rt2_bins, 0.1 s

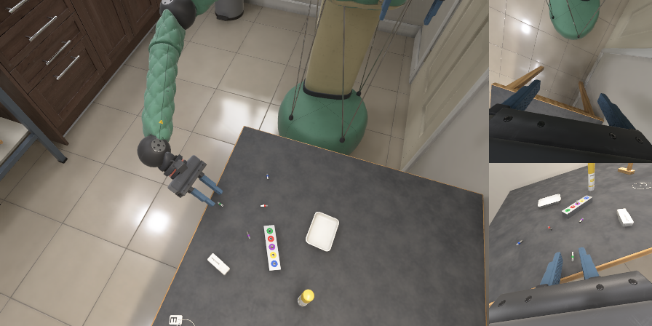R 952 -387 815, 27 82 -50, 95 -31 1, 32. L 440 60 1088, 0 0 -100, 0 100 0, 110. Camera 1307 -224 1627, -51 -10 -86, -19 98 -1

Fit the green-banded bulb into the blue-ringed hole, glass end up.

0 128 128 128 128 128 128 180 128 128 128 128 128 128 0
